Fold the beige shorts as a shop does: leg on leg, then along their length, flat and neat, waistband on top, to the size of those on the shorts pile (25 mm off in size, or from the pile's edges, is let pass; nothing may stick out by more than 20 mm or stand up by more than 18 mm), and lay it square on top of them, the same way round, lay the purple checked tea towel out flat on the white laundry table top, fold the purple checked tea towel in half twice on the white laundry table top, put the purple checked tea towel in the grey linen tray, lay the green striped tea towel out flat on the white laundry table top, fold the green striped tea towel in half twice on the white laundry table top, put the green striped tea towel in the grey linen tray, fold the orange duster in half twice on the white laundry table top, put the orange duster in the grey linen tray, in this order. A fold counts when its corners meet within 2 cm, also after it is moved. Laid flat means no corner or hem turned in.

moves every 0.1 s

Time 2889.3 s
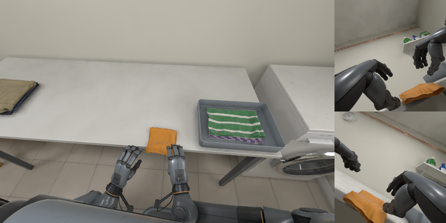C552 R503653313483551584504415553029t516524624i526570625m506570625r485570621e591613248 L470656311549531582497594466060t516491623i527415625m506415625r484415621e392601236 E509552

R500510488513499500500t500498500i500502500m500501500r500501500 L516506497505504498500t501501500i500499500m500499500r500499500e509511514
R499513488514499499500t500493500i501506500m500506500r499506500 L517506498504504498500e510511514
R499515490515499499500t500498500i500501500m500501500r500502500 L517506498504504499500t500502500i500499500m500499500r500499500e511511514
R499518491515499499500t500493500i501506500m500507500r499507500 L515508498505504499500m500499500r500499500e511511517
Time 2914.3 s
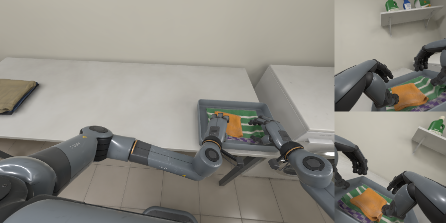C552 R591632329480582553507447585043t517517624i526577625m506577624r485577621e612587198 L560630331552574542493553415044t517483623i526423625m506423624r485423621e444602301 E509552

R506489491500501499500t500498500i500501500m500501500r500501500 L481486490501499501500t500502500i500498500m500498500r500498500e484498501
R506491492500501499500t500493500i501506500m500506500r499506500 L480489492500499502500t500507500i501493500m500493500r499493500
R506493493500500498500t500499500i500501500m500501500r500501500 L479491494500499502500t500502500i500499500m500498500r500498500
R507494493t500493500i501507500m500507500r499507500 L477491495500499501500t500507500i501493500m500493500r499493500
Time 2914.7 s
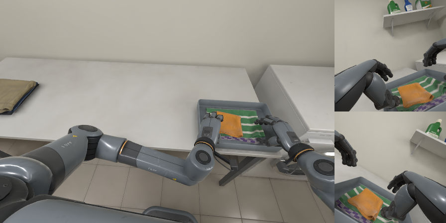C552 R594627325482583553507447585052t517512624i527581625m506581624r484581621e613582195 L551625327550575543493553416054t517489623i527418625m506418625r484418621e437601301 E509552

R507495493500501499500t500498500i500502500m500502500r500502500 L476492495500499501500t500502500i500499500m500499500r500499500
R507495494t500493500i501507500m500507500r499507500 L475493496500499502500t500507500i501493500m500493500r499493500e479494500
R507495494500501499500t500498500i500502500m500502500r500502500 L474493497500499502500t500502500i500499500m500499500r500499500e478492500
R508496494t500493500i501507500m500507500r499507500 L474494497500499502500t500507500i501493500m500493500r499493500e477492498
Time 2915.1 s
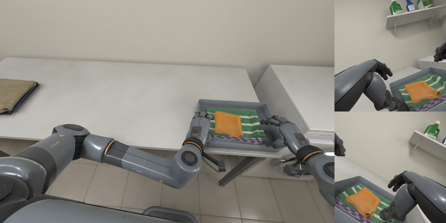C552 R597625322484583553507447585063t517507624i527587625m506586625r484587621e611581191 L540621325547576544493553416064t517494624i527413625m506413625r484413621e427598301 E509552

R508496495500501499500t500497500i500502500m500503500r500502500 L473495497t500502500i500498500m500498500r500498500e477492496
R507496495500501498500t500492500i501507500m500508500r499507500 L474495497500499501500t500507500i501493500m500493500r499493500e477492495
R506496494t500497500i500503500m500503500r500503500 L474495498501499502500t500502500i500498500m500498500r500498500e478491495
R507496495t500492500i501508500m500508500r499508500 L474496498501499502500t500507500i501493500m500493500r499493500e477490494
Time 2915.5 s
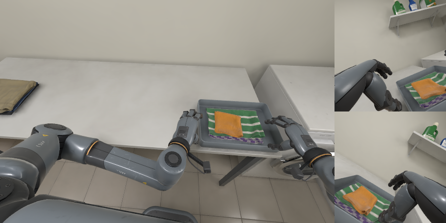C552 R600623320486583553507447584075t516501624i528592625m506593625r483593621e610580188 L528619324545577545493553416075t516499624i528407625m506407625r483407621e416595299 E509552

R507497494500501499500t500496500i500503500m500503500r500504500 L475497498500499502500t500502500i500498500m500498500r500498500e477490493
R506497495t500493500i501507500m500507500r499507500 L475497498t500507500i501493500m500493500r499493500e477488493
R506497495i500503500m500504500r500504500 L475496498500499501500t500503500i500498500m500497500r500498499e478487493
R506496495t501495499i500505499m500506500r499506500 L474497499500498502500t501507500i500496501m500493500r499493499e478487491
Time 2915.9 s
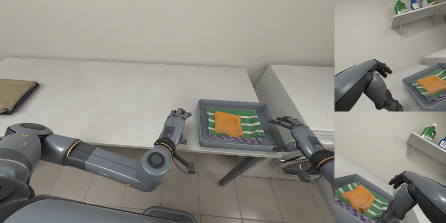C552 R603622317487583554507447584089t516494624i528600625m506599625r483599621e608580185 L517618323543578546493553416087t516505624i528401625m506402625r483402621e406589296 E509552

R505497495499500499500i500503499 L474497499t501503500i500498500m500497500r500497500e477485490
R505497496t501496499i500505499m500505500r500504500 L474497498500499501500t501505499i500496500m500494500r499494500e477483489
R506497496500501499500t500498500i500502500m500502500r500501500 L475498499500499502500t500502500m500498500r500498500
R506498496t500497499i500503499m500503500r500503500 L477499499t500504499i501495499m500495500r500496500
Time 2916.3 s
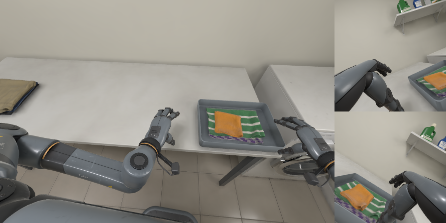C552 R606621315489584553507447585096t517490623i529604624m506604625r482604621e607579184 L505617323540579546493553416096t517510623i529398625m506396625r482396621e395582291 E509552

R504498497t500499500i500499500m500501500r500501500 L480499499500499501500t500502499i500497499m500498500r500498500
R503499497t500497499i500502499m500503500r500503500 L484499500t500503499i500497499m500497500r500497500
R502500498 L490499500
R502500499 L496500500
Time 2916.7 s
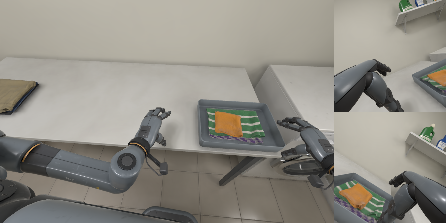C552 R607620314489584553507447585096t517487622i529601625m506607625r482607621e606580182 L498616323539579547493553415096t517513622i529395624m506394625r482393621e389576286 E509552

hold
L500500501500500501500
hold
L500500500
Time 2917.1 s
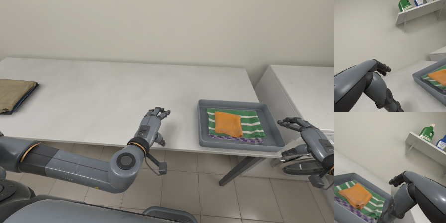C552 R608620314489584553507447585096t517487622i529602625m506607625r482607621e606580182 L498616323538580547493553415096t517513622i529394623m506393625r482393621e389576286 E509552

R499500500
hold
L499500500
hold
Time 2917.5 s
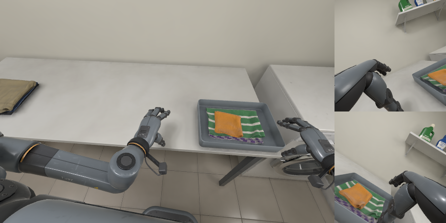C552 R608620314489584553507447585096t517487622i529602625m506607625r482607621e606580182 L498616323538580547493553415096t517513622i529394623m506393625r482393621e389576286 E509552

hold
hold
hold
hold
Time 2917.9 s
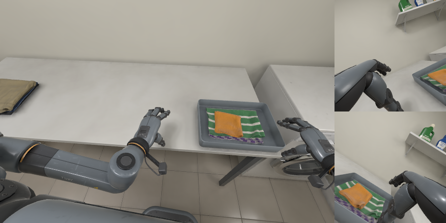C552 R608620314489584553507447585096t517487622i529602625m506607625r482607621e606580182 L498616323538580547493553415096t517513622i529394623m506393625r482393621e389576286 E509552

hold
hold
hold
hold
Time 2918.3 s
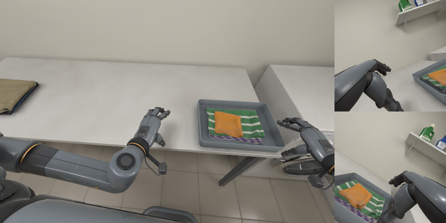C552 R608620314489584553507447585096t517487622i529602625m506607625r482607621e606580182 L498616323538580547493553415096t517513622i529394623m506393625r482393621e389576286 E509552

done
